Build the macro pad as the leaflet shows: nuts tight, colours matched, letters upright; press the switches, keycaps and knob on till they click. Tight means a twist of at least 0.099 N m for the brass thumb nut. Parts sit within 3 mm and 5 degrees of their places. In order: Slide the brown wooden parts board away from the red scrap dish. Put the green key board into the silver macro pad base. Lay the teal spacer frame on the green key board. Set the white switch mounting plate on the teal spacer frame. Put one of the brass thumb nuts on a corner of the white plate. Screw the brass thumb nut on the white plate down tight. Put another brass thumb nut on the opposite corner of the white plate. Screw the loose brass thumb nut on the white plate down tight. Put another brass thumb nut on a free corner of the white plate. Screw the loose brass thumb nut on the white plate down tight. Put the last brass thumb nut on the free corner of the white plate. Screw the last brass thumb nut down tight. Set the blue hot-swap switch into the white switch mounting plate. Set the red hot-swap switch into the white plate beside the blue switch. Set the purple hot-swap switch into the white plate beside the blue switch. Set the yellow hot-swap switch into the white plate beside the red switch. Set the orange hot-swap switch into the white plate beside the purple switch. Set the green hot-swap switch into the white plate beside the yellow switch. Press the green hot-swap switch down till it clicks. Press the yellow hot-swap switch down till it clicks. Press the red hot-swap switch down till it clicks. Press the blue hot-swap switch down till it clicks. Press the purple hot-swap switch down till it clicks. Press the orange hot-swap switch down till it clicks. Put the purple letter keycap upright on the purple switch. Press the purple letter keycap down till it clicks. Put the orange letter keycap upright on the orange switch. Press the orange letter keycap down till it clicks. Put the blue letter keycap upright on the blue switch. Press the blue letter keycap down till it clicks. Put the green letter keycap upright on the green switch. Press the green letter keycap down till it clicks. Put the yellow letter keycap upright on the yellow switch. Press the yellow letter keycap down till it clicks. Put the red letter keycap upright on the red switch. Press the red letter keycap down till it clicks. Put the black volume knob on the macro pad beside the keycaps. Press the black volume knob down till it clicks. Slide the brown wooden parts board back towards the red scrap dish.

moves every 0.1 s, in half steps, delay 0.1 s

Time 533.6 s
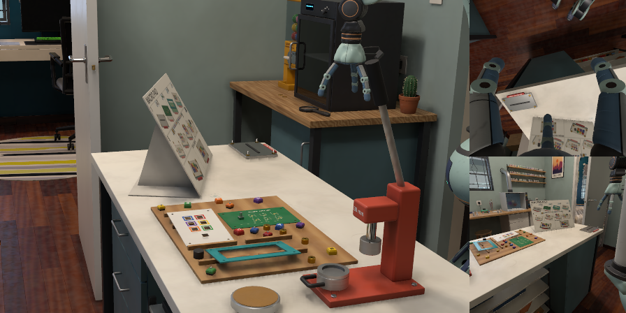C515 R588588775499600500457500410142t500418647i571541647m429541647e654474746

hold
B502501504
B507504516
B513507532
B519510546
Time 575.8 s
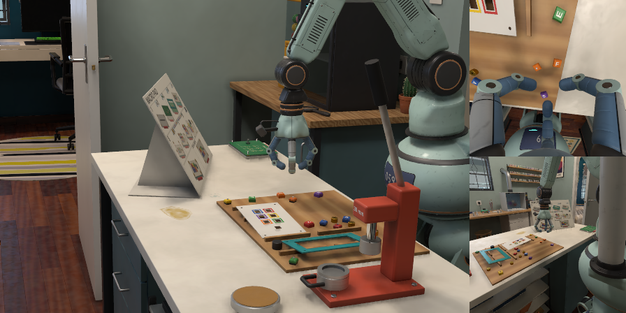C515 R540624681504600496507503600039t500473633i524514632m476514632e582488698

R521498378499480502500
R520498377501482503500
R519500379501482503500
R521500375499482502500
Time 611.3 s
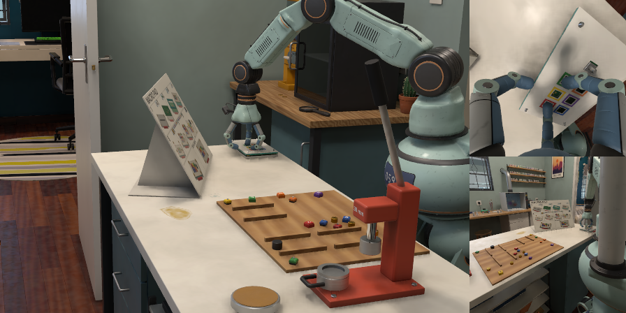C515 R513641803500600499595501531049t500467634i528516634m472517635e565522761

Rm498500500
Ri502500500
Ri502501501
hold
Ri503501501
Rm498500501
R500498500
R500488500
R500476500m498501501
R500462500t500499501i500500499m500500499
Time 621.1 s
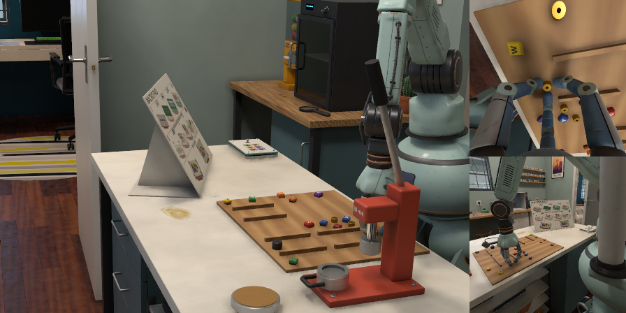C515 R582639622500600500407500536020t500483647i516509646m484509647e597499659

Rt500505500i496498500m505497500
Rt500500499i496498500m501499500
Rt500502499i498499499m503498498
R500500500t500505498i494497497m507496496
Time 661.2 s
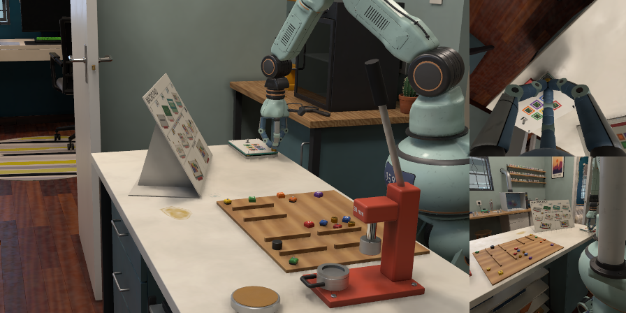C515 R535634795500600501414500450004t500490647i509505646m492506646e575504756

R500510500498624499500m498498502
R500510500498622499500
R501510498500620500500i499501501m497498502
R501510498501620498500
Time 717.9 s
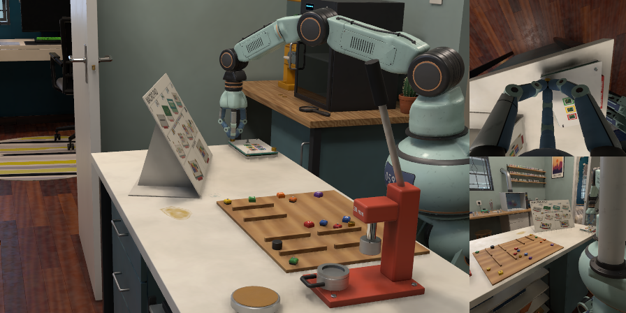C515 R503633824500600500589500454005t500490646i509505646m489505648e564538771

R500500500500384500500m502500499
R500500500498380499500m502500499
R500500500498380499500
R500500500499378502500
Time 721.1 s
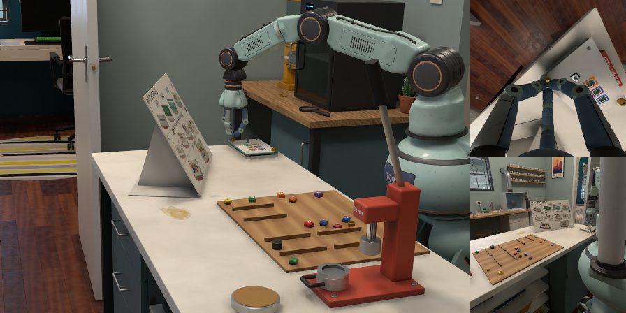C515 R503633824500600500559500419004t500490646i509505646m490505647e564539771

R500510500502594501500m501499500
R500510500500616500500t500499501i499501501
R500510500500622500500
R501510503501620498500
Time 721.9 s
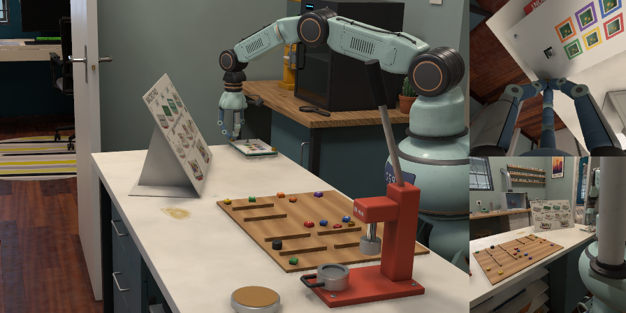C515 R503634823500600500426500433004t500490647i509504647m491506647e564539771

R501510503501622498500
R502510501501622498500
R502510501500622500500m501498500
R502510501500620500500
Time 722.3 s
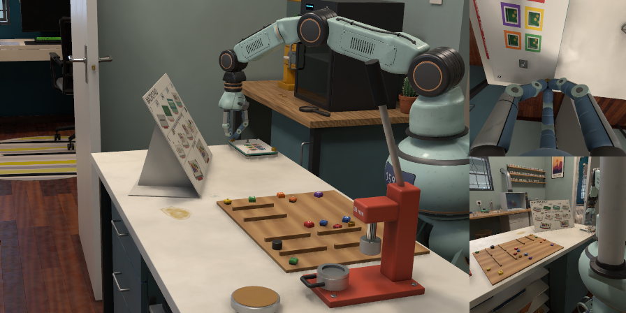C515 R502634823500600500402500518004t500490647i509504646m491505646e564540771

R502510501500622500500i498503501
R502510501501620498500
R502510501501622498500
R502510501500620500500
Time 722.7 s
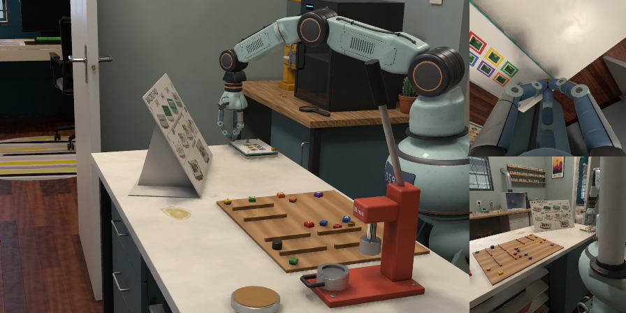C515 R502634824500600500453500588004t500490647i509504647m491505647e564540771

R503510499500620500500
R503510499500622500500
R503510499500620500500i498504500
R503510499500620500500i498505500m501497499
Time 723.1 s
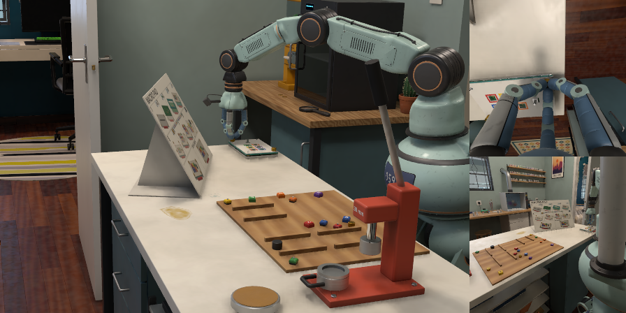C515 R502634824499600500540500592004t500490647i509504647m491506647e564539771

R500510500500624500500
R498510499501622498500
R498510499501622498500i499500500m499496500
R500510500500620500500i501498500m498496500
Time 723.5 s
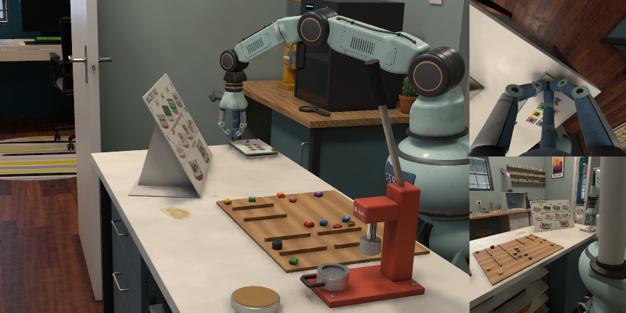C515 R503634824500600500596500526004t500490646i508508647m493506646e564539771

R499510502500614500500i501497500
R499510502500572500500i500497499m497495500
R499510502500528500500
Rt500497501i499498499
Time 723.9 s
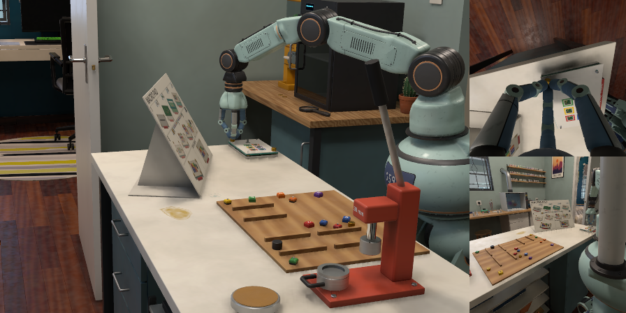C515 R503634823500600500589500454003t500491646i510506647m492505646e564539771

hold
R499508502m498497501
R499498502t500497502
R499486502500492500500t500497502i498498499m497498501
R500486500500452500500t500499501i499499500
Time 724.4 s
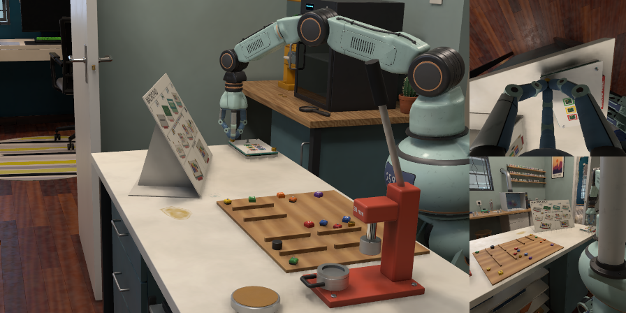C515 R503634824500600500588500452004t500490647i509505647m491503647e564539771

R501494498500406500500t500501499i500501500m501502500
R500500500500386500500t500502499m502503500
R499500502498382499500
R502500501498382499500
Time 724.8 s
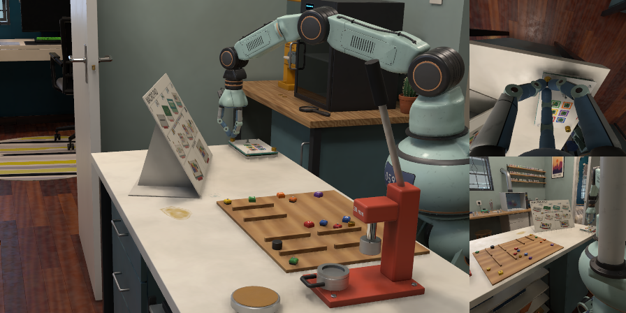C515 R503632824500600500600500509004t500489647i508505646m491504647e564538771

R502502501500380500500
R500502500499380502500
R500500500498380499500
R500500500500380500500
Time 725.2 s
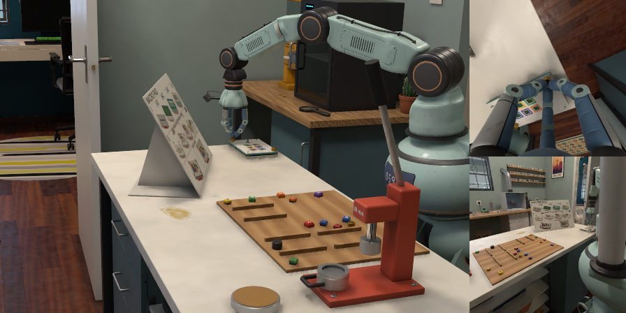C515 R503633824500600500556500583004t500490647i509505646m491505647e564538771

R500502500499382502500
R500502500498380499500
R500502500498390499500
R500512500500430500500
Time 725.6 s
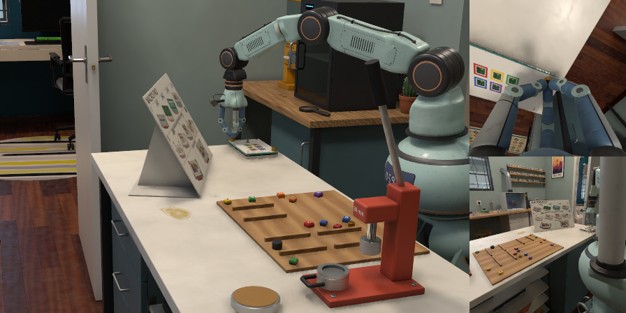C515 R503633824500600500470500595004t500490647i509505646m491505647e564538771

R500520500500482500500
R500522500500544500500
R500520500500594500500
R500522500500618500500i500501501
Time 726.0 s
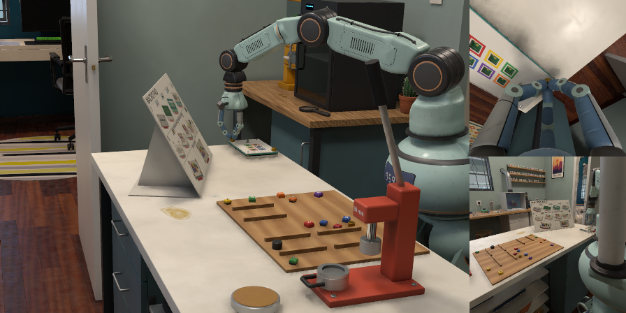C515 R503634824500600500454500589004t500490646i509504646m492505647e564540771

R500522500500622500500m499499500
R500522500500620500500i499503502
R500522500498624499500t500498501m498498500
R500522500499624497500t500498502i498505502m498497500
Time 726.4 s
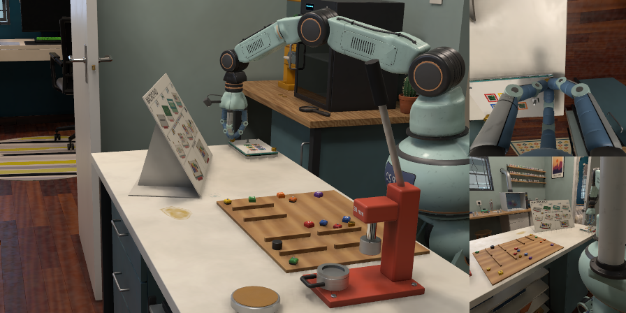C515 R503634824499600501538500592003t500492646i510502646m492507646e564539771

R500522500499624497500t500497502
R501522498501622498500i499507502m498496500
R503522499501620498500t500496502i499508502m498494500
R501522498500626500500m497494501
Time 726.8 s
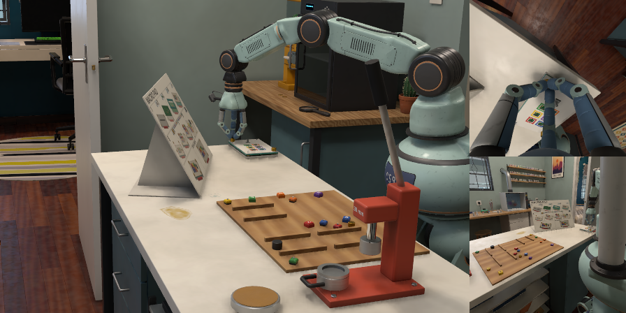C515 R503634824500600500596500528003t500492646i509502646m493508646e564540771

R501522498498616499500i498508502m497493501
R501522498498574499500t500496503i498509502
R498520499498528499500t500497502i498509502m496492501
Ri499504500
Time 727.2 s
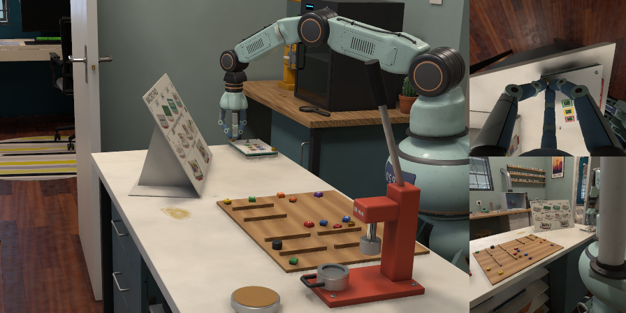C515 R503635824499600500589501455005t500490647i509507648m494509646e564540771

Ri499499499m494492501
R499518502501502498500t500492501i504499498m489494501
R499502502t500491501i504498498m488494501
R497486501500494500500t500497501i500495499m492491501
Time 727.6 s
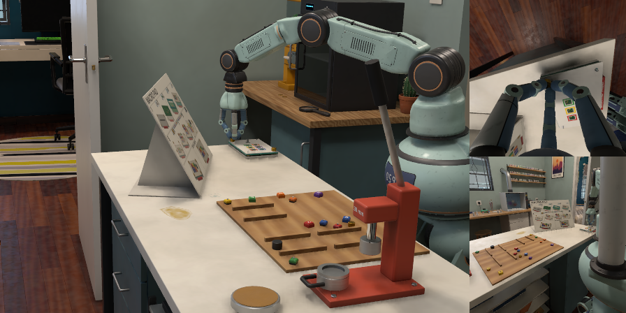C515 R503635824500600500588500453007t500489647i509510648m494508646e564540771

R497482501500452500500t500507498i495494498m502496499
R501490498500406500500t500512495i490492495m513498495
R501498498498384499500t500504499i499499500m505504500
R500500500498382499500t500507497i492496496m510498496
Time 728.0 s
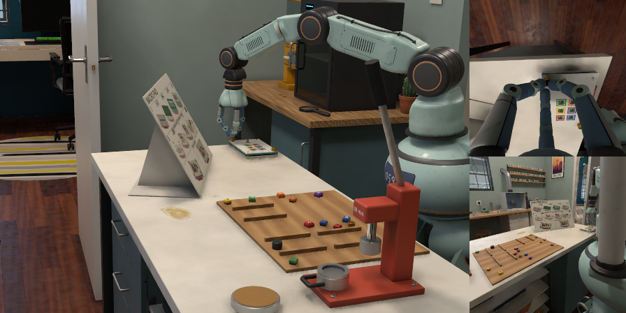C515 R503632824500600500599500487002t500490646i506504645m491502645e564538771

R499502502499382502500t500498501i502501501m499503501
R500502500499380502500t500505497i493496496m508497496
R502500501500382500500t500499501i503501501m499502501
R500500500498380499500
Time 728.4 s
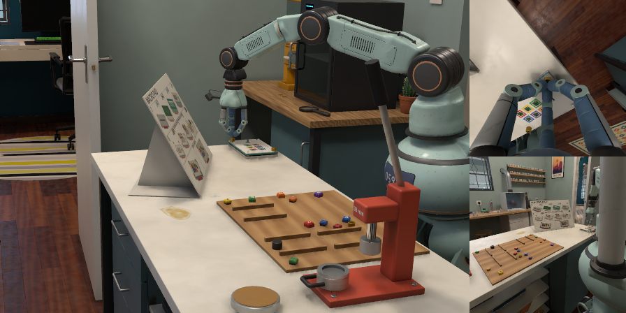C515 R503632824500600500573500569000t500491645i506504645m492503645e564538771

R500502500498380499500
R500502500500378500500i501501501
R500502500500382500500
R500502500498388499500
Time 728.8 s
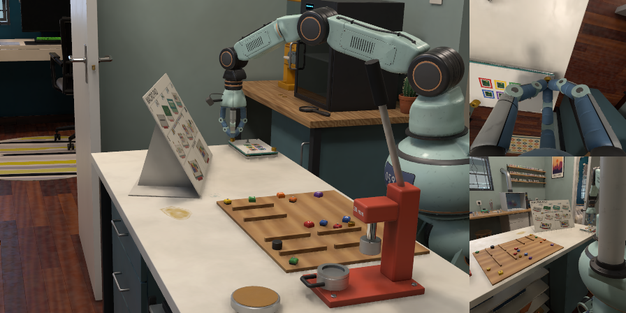C515 R503633824500600500491500600003t500490646i508505646m492505646e564538771

R500512500498432499500
R500520500500484500500
R500524500500546500500
R501526498500594500500
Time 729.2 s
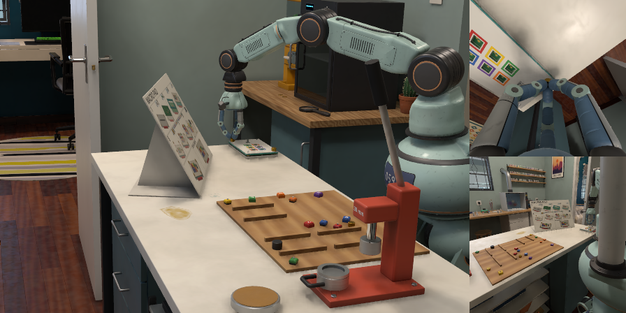C515 R503634824500600500443500582003t500490646i508505646m492504646e564539771

R501528498500616500500m499500501
R500528500500622500500t500498501
R500526500498622499500t500497502i498504501m497497501
R500526500498624499500i498505502
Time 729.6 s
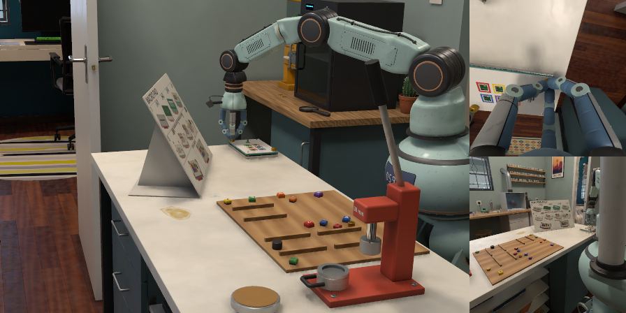C515 R503635824499600501517500599003t500492645i510501645m493508646e564540771

R500526500499624497500t500496503
R500526500501622498500i498506502m496496502
R500526500501622498500t500495503i498507502m495495502
R502526501498622499500m495494502
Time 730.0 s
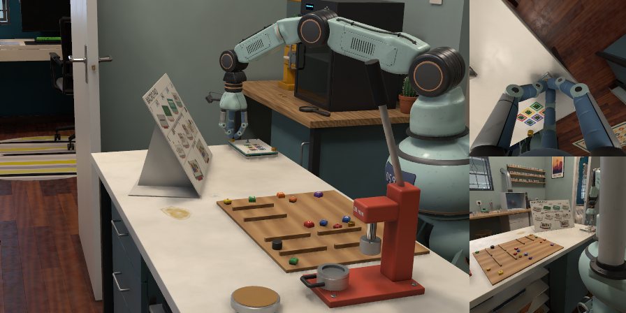C515 R503635824499600500588500548003t500493645i510501646m494509646e564540771

R503526499498624499500t500494504
R500526500499614497500t500493504i497506501
R500528500499576497500i497505500m493493502
Rt500492504m493492501
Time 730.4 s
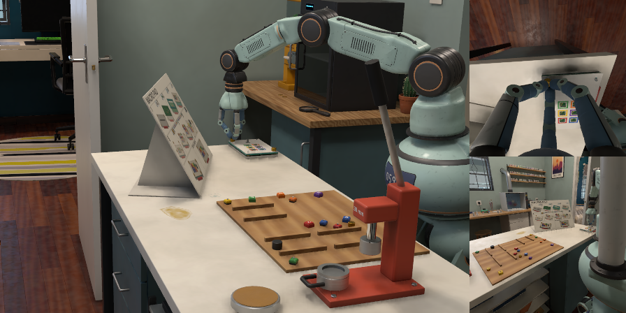C515 R503634823499600500593501464004t500493645i510508648m494508647e564540771

Rt500491504i497501498
Ri497499498m492491501
R501524503t500485504i501501498m487494501
R501506503t500484505i503501499m486494501
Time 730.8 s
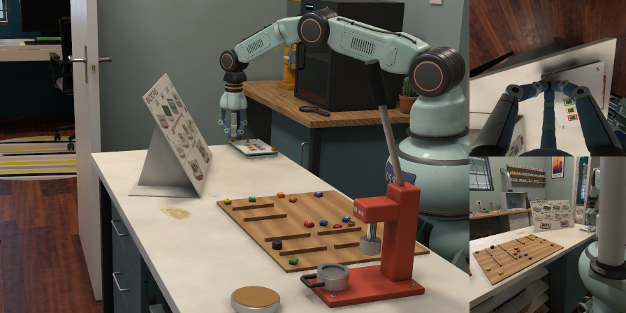C515 R503634823499600500588501453004t500492645i508510648m493507646e564540771

R501486503501494498500t500489506i499498499m495496501
R501482503500452500500t500501500i496493497m510500497
R500490500500408500500t500519492i487488492m522497491
R500498500498384499500t500508497i501497501m507504499
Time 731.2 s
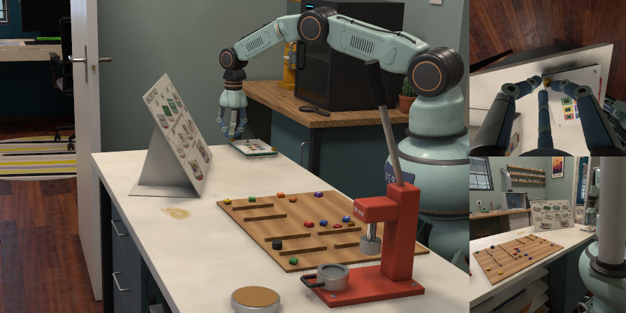C515 R503633824500600500594500466014t500482650i508508646m485500647e564538771

R500502500498382499500t500507497i498497499m507500497
R500502500500382500500t500511495i491494494m513496493
R500500500499380502500t500499500i502501501m499503501
R500500500498380499500t500498501i503501502
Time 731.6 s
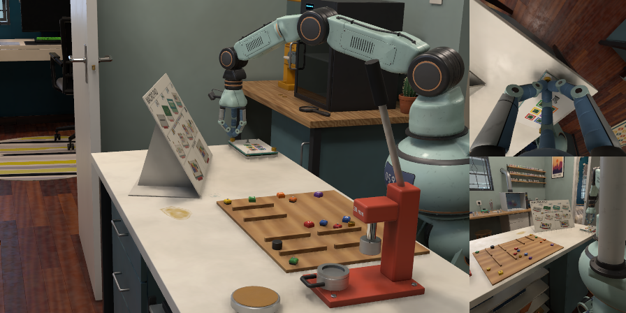C515 R503632824500600500586500551000t500492646i506504645m493502645e564538771

R502502501500382500500
R500502500499382502500m499501501
R500500500498380499500
R500502500498378499500
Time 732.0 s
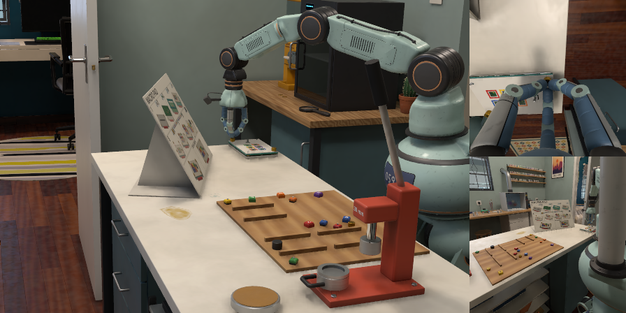C515 R503633824500600500514500599003t500490647i508505646m492505646e564538771

R500504500500390500500
R502512501500430500500
R500520500500484500500
R500526500500546500500
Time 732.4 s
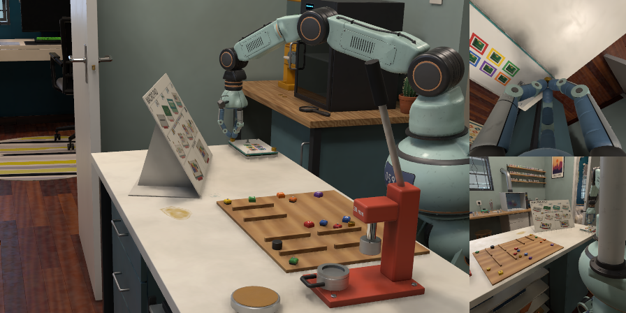C515 R503634824500600500443500582004t500490647i508505646m491505647e564539771

R503532499500594500500
R503532499498618499500
R503532499498622499500i501504503
R503532499499624497500t500499501m498497500
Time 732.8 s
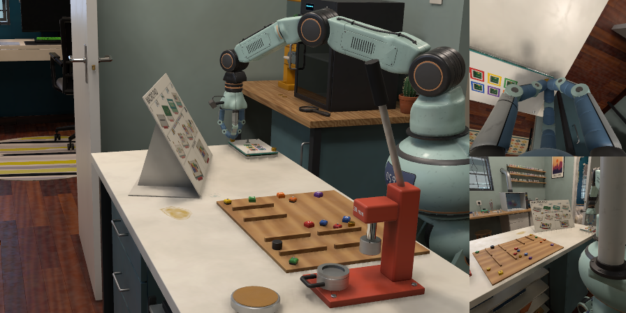C515 R502634824499600501494499600003t500491646i509501644m493508646e564540771

R504532498499622497500t500499501i501507504
R504532498498622499500i502508504
R507530497498624499500i502512506
R505528496497624498500i503514507m498493501
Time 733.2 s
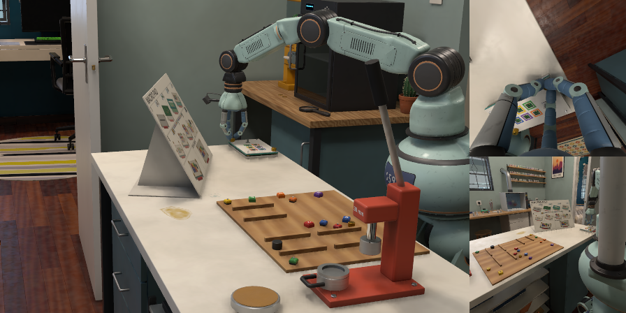C515 R502635824499600501575500566006t500488648i508497643m494511646e564540771

R505528496497624498500i504517508m496491501
R503528495499622497500i506519509m494490502
R503526495499614497500i507521509m491489502
R503526495498574499500i509523510m488488503
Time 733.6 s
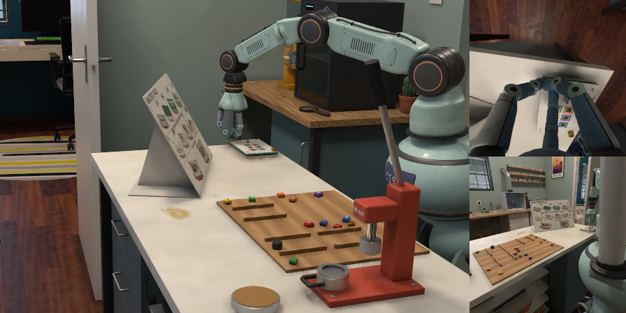C515 R502635824499600501598501483006t500486648i505495642m500513644e564540771

Ri510524511m485487504
R502526494i513523512m483487504
Ri515525512m482486504
R500524493t500498499i521530511m476488504
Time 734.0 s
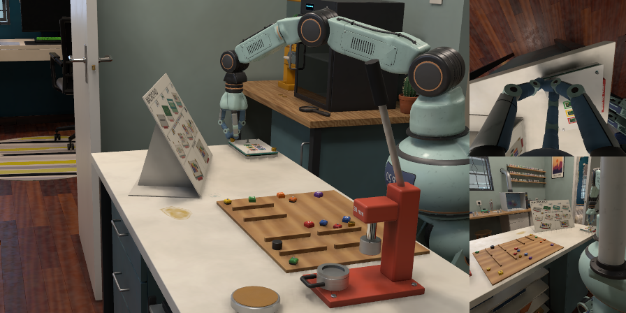C515 R503635825499600501588502453005t500486648i504496642m501512644e564540771

R500504493t500498498i524533510m473488503
R500484493497494498500t500504499i521532512m476485504
R499486497498452499500t500505499i516523507m486486500
R500490500500408500500i492489497m508501499
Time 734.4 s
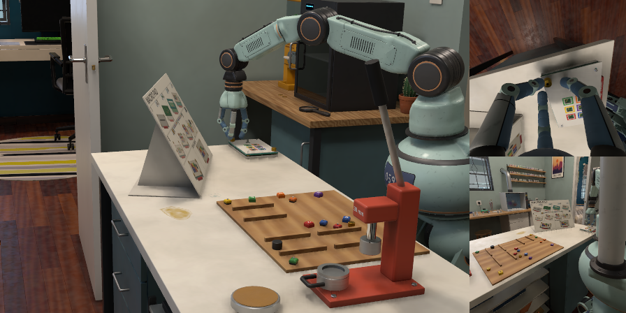C515 R502633824500600500591500459030t500487647i522525653m478499648e564539771

R502498501498384499500i486481494m513506499
R500500500498382499500i488482494m512507499
R500502500500380500500i493490496m507504499
R500500500499382502500
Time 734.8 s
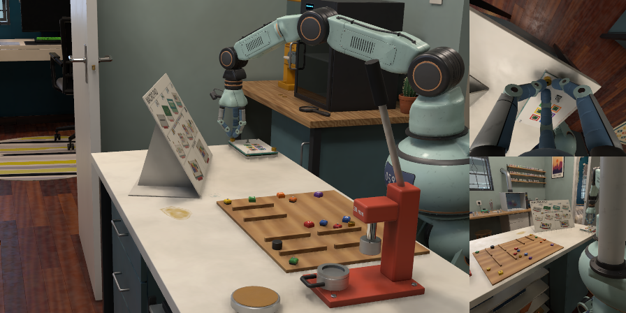C515 R503632824500600500591500542008t500490646i511508648m489504647e564538771

R500500500498382499500
R500502500498382499500
R500502500499382502500
R502502501499380502500
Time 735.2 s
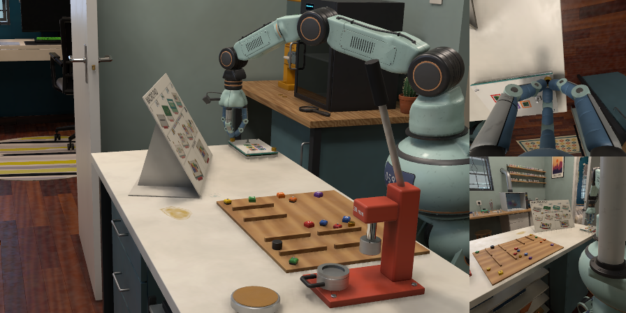C515 R503633823500600500525500597004t500490646i509505647m491505647e564538771

R502500501500380500500
R500502500498388499500
R498512499498428499500
R500522500500484500500
